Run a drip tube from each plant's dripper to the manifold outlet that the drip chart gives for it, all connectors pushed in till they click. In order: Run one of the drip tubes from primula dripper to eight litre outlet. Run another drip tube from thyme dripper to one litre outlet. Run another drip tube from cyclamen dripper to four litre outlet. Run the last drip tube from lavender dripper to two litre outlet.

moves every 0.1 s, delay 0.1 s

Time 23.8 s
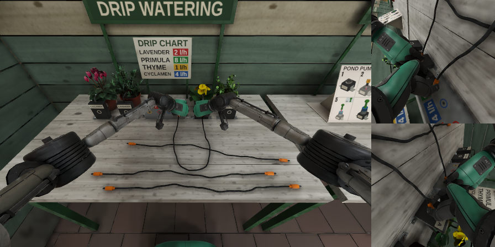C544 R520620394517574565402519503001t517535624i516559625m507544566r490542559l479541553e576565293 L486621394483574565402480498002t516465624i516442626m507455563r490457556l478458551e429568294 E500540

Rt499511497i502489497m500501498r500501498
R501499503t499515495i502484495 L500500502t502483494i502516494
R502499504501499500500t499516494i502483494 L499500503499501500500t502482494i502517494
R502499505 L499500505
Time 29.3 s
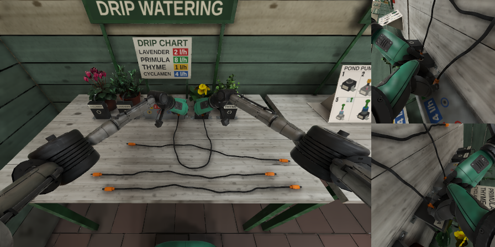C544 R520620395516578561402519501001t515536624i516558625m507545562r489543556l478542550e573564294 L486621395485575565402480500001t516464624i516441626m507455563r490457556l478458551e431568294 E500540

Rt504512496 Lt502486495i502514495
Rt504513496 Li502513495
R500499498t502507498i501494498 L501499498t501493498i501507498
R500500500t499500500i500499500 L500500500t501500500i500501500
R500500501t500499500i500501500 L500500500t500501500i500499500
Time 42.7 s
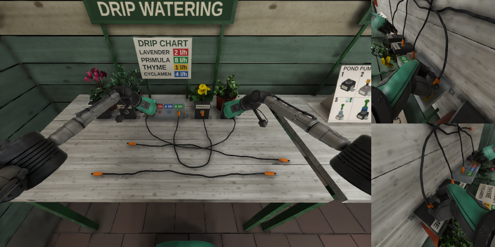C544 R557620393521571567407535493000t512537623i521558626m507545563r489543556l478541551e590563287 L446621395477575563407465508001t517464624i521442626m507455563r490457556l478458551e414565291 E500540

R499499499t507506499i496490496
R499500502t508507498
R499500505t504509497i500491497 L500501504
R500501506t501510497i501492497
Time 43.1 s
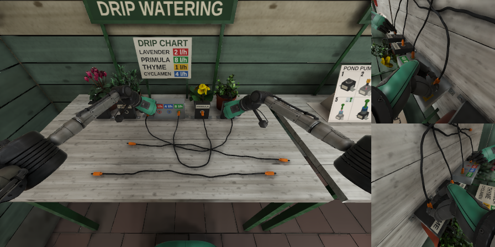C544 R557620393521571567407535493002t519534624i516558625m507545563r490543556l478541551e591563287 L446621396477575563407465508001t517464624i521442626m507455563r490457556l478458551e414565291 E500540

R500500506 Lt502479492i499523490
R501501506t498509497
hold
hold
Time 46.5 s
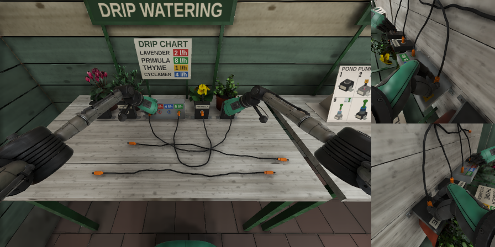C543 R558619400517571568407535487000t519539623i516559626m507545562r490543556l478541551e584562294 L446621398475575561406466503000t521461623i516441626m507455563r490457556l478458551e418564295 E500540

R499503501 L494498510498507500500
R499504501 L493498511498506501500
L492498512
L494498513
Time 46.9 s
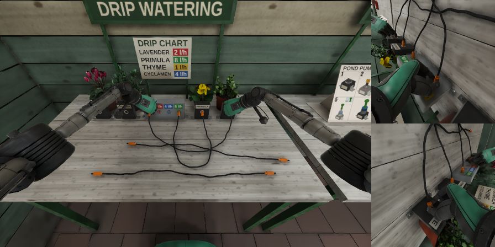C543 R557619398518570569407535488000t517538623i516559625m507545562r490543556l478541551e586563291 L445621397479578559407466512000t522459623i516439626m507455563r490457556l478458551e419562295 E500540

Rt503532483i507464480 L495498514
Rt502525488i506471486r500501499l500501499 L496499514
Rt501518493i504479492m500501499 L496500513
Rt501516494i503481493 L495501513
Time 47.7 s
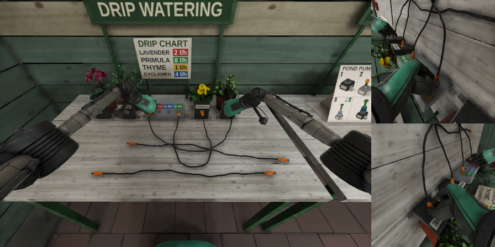C543 R558619398518570569407535489001t517537624i518559626m507546562r490544555l478542551e586563291 L445621398479578559407466513000t522458622i516438627m507455563r490457556l478458551e421561296 E500540

Rt502521491i502477490
Rt503518493i504481493
hold
hold
Rt502519492i501478491
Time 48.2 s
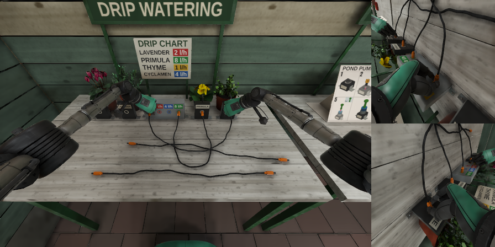C543 R558619398518570569407535489001t518537624i519559626m507546562r490544555l478542551e586563291 L445621398479578559407466513000t522458622i516438627m507455563r490457556l478458551e421561296 E500540

Rt502525489i502473487r500500501 L495500512503499500500
Rt503524490i504475489 L494499510502503500500
R500502503t503517493i503482493r500499500 L494499508501507500500
Rt504521491i504478491 L493499510501506500500
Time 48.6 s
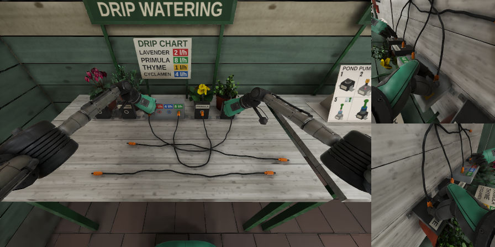C543 R557619398518570569407535489000t517537624i516559626m507546562r490543556l478542551e586563291 L445621397483578560408466518000t522457622i516437627m507455563r490457556l478458551e421561296 E500540

R500503503t503525489i504474488 L492499511
Rt504529486i506471485 L494498512t499471483i509546475
Rt505532484i507467483 L496498513
Rt506535481i508464480 L498499513
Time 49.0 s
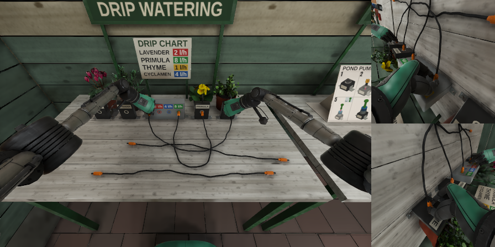C543 R557619398518570569407535489000t517537624i516558626m507546562r490543556l478542551e586563291 L444620398485579560408467522000t522455621i516435627m507455563r490457556l478458551e423560297 E500540

Rt506537479i508463479 L498501512
Rt505534481i507466481 L496502511
Rt505528486i506472486r500501500 L495502511
Rt505531484i507468483
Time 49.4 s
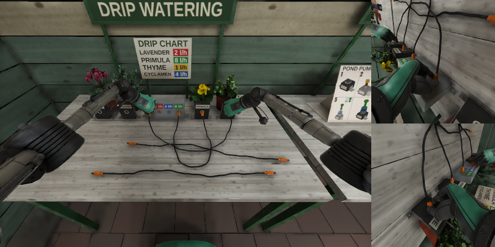C543 R558619398518570569407535489000t517538623i516558626m507546562r490543556l478542551e586563291 L444621398485579560408467522000t522454621i516435627m507455563r490457556l478458551e424559298 E500540

Rt506534481i508465480 L495500512
Rt506536479i508463478
hold
Ri508463479 L496500511
hold
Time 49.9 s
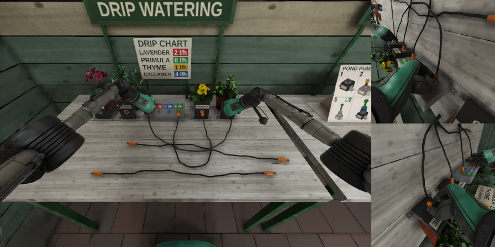C543 R557619398518570569407535489000t518538623i516558626m507546562r490544556l478542551e586563291 L444620398485579559408467522000t523454621i516434627m507455563r490457556l478458551e424559298 E500540

hold
hold
R500502501t505529485i507469484 L501502504t497479489i507542480r500499499
R500501499t504523489i505474488 L505503496502498501500t496485493i506537485
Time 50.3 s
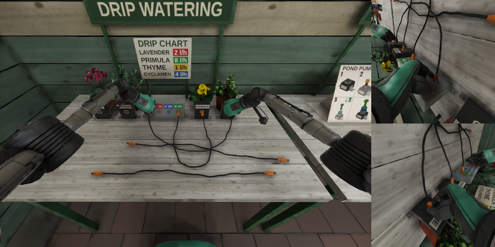C543 R557619398518570569407535489000t518538623i516559626m507546562r490544556l478542551e586563291 L444620398485579560408467522000t523454621i516434627m507455563r490457556l478458551e423560297 E500540

R499501497t504520492i504478491 L506504495t496488494i505532488
R498501496t503517493i503481492 L503502497t497486494i504525491
R499501496t503516494i502484494 Lt497485495i503519494
Rt503515495i502486495 Lt498486495i503516495
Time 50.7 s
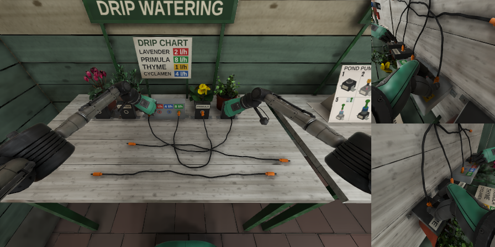C544 R558619396518570569407535489001t517536624i516558626m507546562r490544556l478542551e589563288 L446621395484578561408466520000t520462624i515441626m507455563r490457556l478458551e419562293 E500540

Rt504514495i502487495 Lt498486495i503515495
Ri502488496 Lt498487495
Rt505513495i502489496 Li502514495
Rt503508498i501493498 Lt499492497i501509497
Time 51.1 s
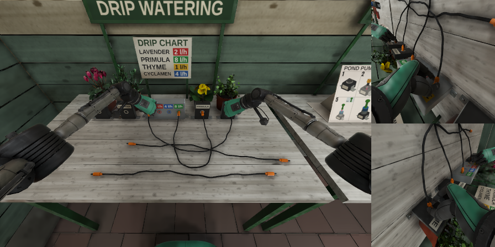C544 R558619396518570569407535489001t517536624i516558626m507546562r490544556l478542551e589563288 L446621395484578561408466520000t520463624i516440627m507455563r490457556l478458551e418562293 E500540

R500500498t500502500i500498500 L501500499t500498500i500502500
R500499499t500499500i500501500 Lt500501500i500499500
Rt500499500 L501501499t500501500i500499500
Rt501498499i500501499 L500501499501499500500t500501500i500498500
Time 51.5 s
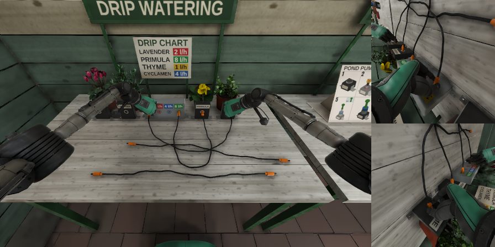C544 R558619396518570569407535489004t516534624i515560626m507546563r490544556l478542551e588563288 L446621395484578561408465519003t520465624i515439627m507455563r490457556l478458551e418563293 E500540

Rt501498500i500502500 L500501498504497499500t500502500i500497500
Rt500495500i499506500m500500502r500499502l500499501 L499501497506494499500t499505500i500494500m500500502r500501502l500501501
Rm500498506r500498506l501498504 L499502497508493499500t497506500i500497499m500502506r500504504l501503503
R499499500t499497500i500503499m500499504r500499504l500499503 L500501497508493499500t496504500m500501504r500501505l500501504
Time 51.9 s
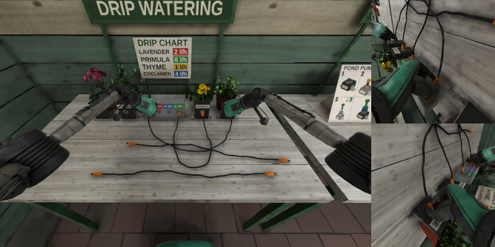C544 R557619396518570569407535489007t517532624i515562626m507546563r490543556l478542551e588563288 L446622395482575563407465514007t520468624i516436627m507455563r490457556l478458551e415565291 E500540

Rm499499507r500498506l501498505 L500502496508493499500t497501500i500501499m500501507r500501503l501501503
Rm499501504r500499504l500500503 L500501497507494500500t498499500r500500506l501500506
Rr500498503l500500503 L500501498505496500500m500500505
Rm500500502r500500502l500500502 Lr500501504
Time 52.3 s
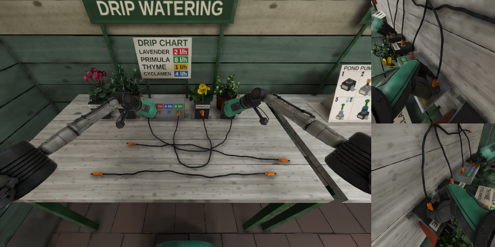C544 R557619396518570569407535489011t516529624i515566625m506544571r490541564l478540557e588563288 L446622394475567570406465501010t516471624i516436625m507457571r490459563l479461557e408569285 E500540

Rm500500502r500500502 Lm500500502r500500502
hold
Rm500500502l500499501 Lt499499500i499501500
Lt500495500i500505500
Lt500495500
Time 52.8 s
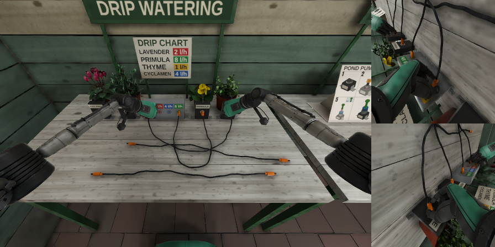C544 R557619396518570569407535489011t516529624i515566625m506544573r490540566l478539559e588563288 L446622394475567570406465500007t515469624i515437626m507457574r490460566l479461559e408569285 E500540

Rm500499501 Lt500495500i501506500
Lt500495500i500501500
Lt500499499i500502499
Lt500495498i501507498r500500499
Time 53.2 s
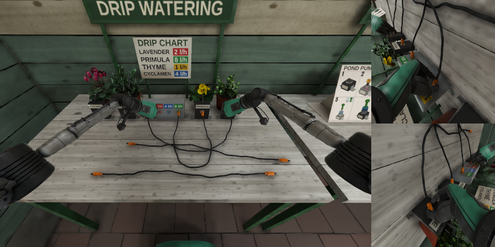C544 R557619396518570569407535489011t516529624i515566625m506543574r490540566l478539559e588563288 L446622394475567570406465500003t515465625i516439626m507456574r490460566l479461559e408569285 E500540

Lt501492497i502512496m500500497r500500497l500500497
Lt501489497i502513496
L500498500m500500497r500500497l501500497
Lm500500497r500500497l501499498
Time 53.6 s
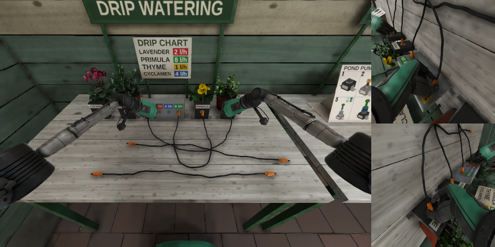C544 R557619396518570569407535489011t516529624i515566625m506543574r490540566l478539559e588563288 L446622394475567570406465500001t515465624i516441625m507456571r490460563l479461557e408569285 E500540

L500497501m500500497l501499498
Lm500500497r500500497l500500498
Lm500500497r500500497l500500498
hold
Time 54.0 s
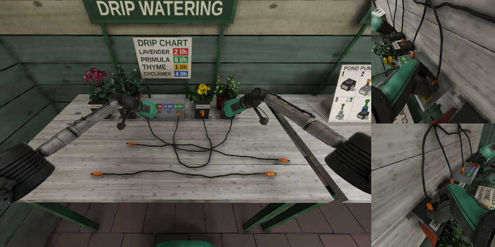C544 R557619396518570569407535489011t516529624i515566625m506543574r490540566l478539559e588563288 L446622394475567570406465500001t516465624i516441625m507456568r491460560l479460554e408569285 E500540

Lm500500497r499499497l500499498
Lt501484494i503517494r499499499
L498499502499502500500t503472487i506529486m500499498r499498499
L496498504498502500500t504463480i508537479
L496498505i508537478m500499499r500499499l500499499
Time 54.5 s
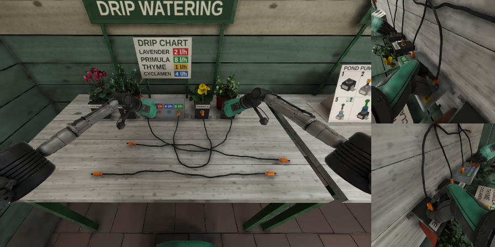C544 R557619396518570569407535489011t516529624i515566625m506543574r490540566l478539559e588563288 L446622394476568570406465502000t516463624i516441625m507455564r490458557l479459552e408568286 E500540

L497499505i508538478m500500499r500499499
L497499507
L496499509i508538478r500499499
L496499511
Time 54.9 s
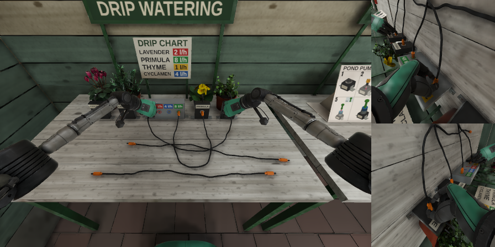C544 R557619396518570569407535489011t516529624i515566625m506543574r490540566l478539559e588563289 L446621395477569569406466503000t517462623i516440625m507455563r490457556l478458551e410568287 E500540

L495499513501500500500
L494499514
L495499513
L495498511
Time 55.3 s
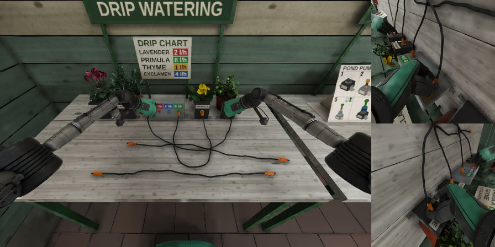C544 R557619396518570569407535489011t516529624i515566625m506543574r490540566l478539559e588563289 L445621397477570568406466504000t518462623i516440626m507455563r490457556l478458551e412567289 E500540

hold
hold
L499500504
L501501498t502472486i506533483m500500499
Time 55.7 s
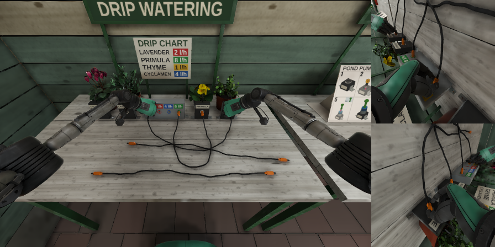C544 R557619396518570569407535489011t516529624i515566625m506543574r490540566l478539559e588563289 L445621397478570568406466504000t518461623i516440626m507455563r490457556l478458551e412567289 E500540

L502501497t501477490i505527488e492499496
L502501496t501480492i504523490
L502500496t502483494i504519493
Lt502487495i503515495
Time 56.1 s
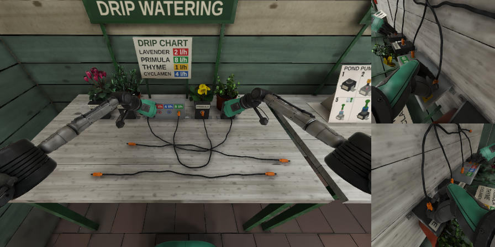C544 R557619396518570569407535489011t516529624i515566625m506543574r490540566l478539559e588563288 L446622394477568569406465503001t516464624i516441625m507455563r490457556l478458551e409567286 E500540

Lt502486495i502514495
hold
Lt502487496i501513496
L501500498t501493498i501506498
L501500500t501500500i501500500
L501500501t501501500i501499500
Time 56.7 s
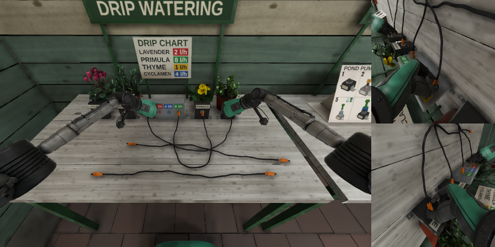C544 R557619396518570569407535489011t516529624i515566625m506543574r490540566l478539559e588563288 L446622394477568569406465502002t515465624i516441626m507455562r490457556l478458551e409567286 E500540

Lt501501500i501498500
Lt500502500i500498500
Lt500502500i500497500
R501497498500502500500 L501498499500498500500t500505500i499496500m500501504r500502503l501502502
